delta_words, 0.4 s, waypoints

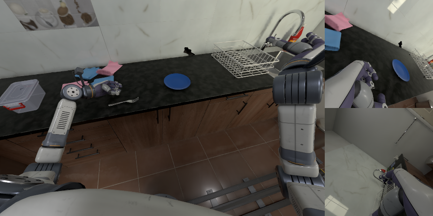R 395 138 403, -4 -9 100, 100 -4 4, 96, tips 15 -12 123, 21 106 124, 4 106 125, -13 107 122, -28 104 102. L -218 420 497, 94 33 7, 16 -23 -96, 22, tips 16 -20 107, 17 -71 108, 6 -43 74, -10 -40 66, -21 -39 60. Base. Camera 1423, 0 76 65, 100 0 0

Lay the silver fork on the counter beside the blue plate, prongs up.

R right 0 L left 16 down 53 away 10 tipaway 2 tipleft 21 close 4t500498500i500503500m500500500r500500500l501500501 B500500500
